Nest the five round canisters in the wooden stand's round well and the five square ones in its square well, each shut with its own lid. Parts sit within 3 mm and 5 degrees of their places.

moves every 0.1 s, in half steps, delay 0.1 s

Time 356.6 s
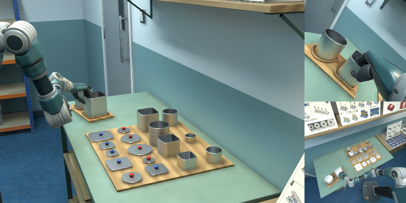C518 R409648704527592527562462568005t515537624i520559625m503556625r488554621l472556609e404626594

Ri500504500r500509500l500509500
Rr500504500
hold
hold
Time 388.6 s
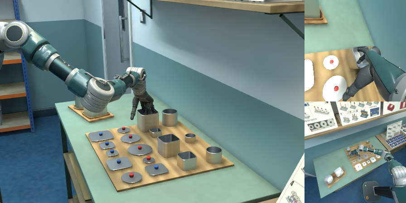C518 R483649645489598482538520590096t516473617i532633607m504587626r479634608l472536554e450593555

Rm500488498
Rm500488497
Rm501488497
Rm501488496
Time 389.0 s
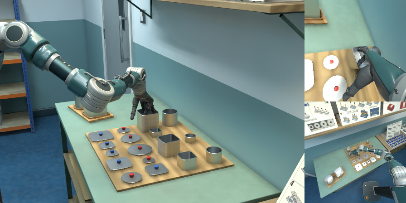C518 R483649645489598482538520590096t516473617i532633607m504573624r479634608l472536554e450593555

Rm500489496
Rm500489495
Rm500489495
Rm500489495
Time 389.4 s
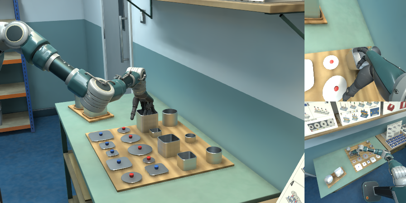C518 R483649645489598482538520590096t516473617i532631608m504564621r479633609l472536554e450593555

Rm500490495
Rm501490494r499502498
Rm501490494r499502498
hold
